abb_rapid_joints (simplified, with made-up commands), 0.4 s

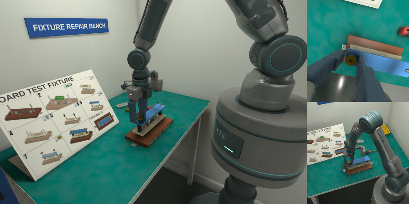R joints 27 36 121 0 23 -153, 433 -211 110, 0 0 -100, -81 -58 0, 38. Torso joints 258. Base. Camera 589 408 483, -29 -85 -43, -95 32 0
MoveAbsJ [27.5,35.8,121.3,-0.5,22.7,-152.7], v10, fine, tool0;
g_MoveTo 37.8;
Set_torso [257.6];
Set_base [0.0,0.0,0.0];

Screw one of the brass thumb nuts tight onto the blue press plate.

MoveAbsJ [27.4,35.9,121.2,0.2,22.6,-161.8], v10, fine, tool0;
Set_base [0.0,-0.1,0.0];
